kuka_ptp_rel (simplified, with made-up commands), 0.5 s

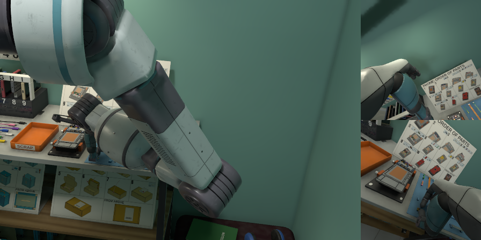R joints 23 35 -47 120 0 -84 65, 512 -120 12, -1 -1 -100, 98 -19 -1, 0, tips 24 44 133, 27 72 135, 9 54 93. L joints 88 23 -55 101 47 -105 58, 726 -4 509, 0 0 -100, -100 0 0, 119, tips 22 14 152, 30 -130 154, 6 -130 154. Torso joints 553. Camera -634 -375 707, 91 -1 -42, 2 -100 7

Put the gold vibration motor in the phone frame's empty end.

R: PTP_REL {A1 -0.12, A2 -0.05, A3 -0.04, A4 -0.36, A5 -0.15, A6 0.39, A7 0.04}
R: GRIP(0.2)
